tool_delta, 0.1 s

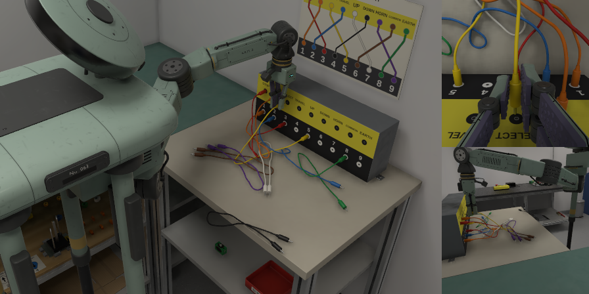R 220 846 1464, 3 100 2, -67 1 74, 11. Base. Camera 997, 2 58 82, 100 -3 0

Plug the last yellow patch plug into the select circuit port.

R498502501500499499489 B500500500
